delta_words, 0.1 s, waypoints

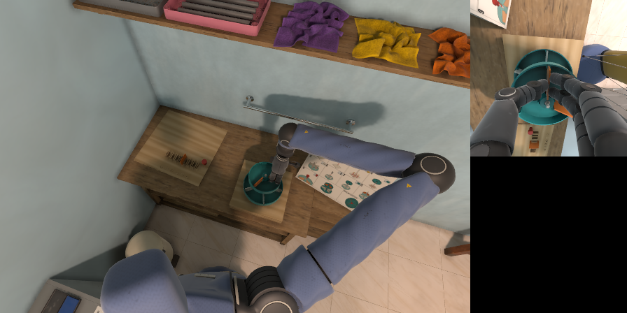R 199 1121 495, -4 100 -9, -30 -10 -95, 0, tips 0 -11 176, 15 10 178, -15 10 178. Base. Camera 1371, 0 88 48, 100 0 0

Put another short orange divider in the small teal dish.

R down 2 tipaway 0t500510495i500493497m500492497 B500500500
